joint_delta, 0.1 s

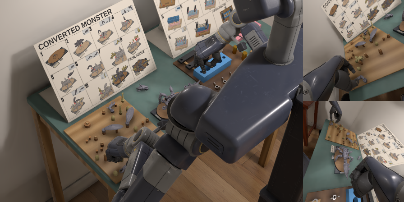R joints 60 25 -48 101 54 -98 -55, 428 -228 116, 0 0 -100, 50 87 0, 0, tips 21 44 81, 18 48 125, 6 43 74, -10 40 67, -23 38 60. L joints 90 55 -135 124 1 -65 71, 349 213 48, 0 -1 -100, -99 -12 0, 8, tips 15 -30 124, 15 -64 125, 7 -43 74, -10 -40 66, -21 -39 59. Torso joints 649. Base. Camera -402 787 1345, 50 -46 -73, -66 -75 1

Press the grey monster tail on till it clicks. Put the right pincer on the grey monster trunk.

R500500500499500501499500t500500500i499501500m500500500r500500500l500500500 L500500500500501501499501t500500500i500500500m500500500r500500500l500500500 B500500500
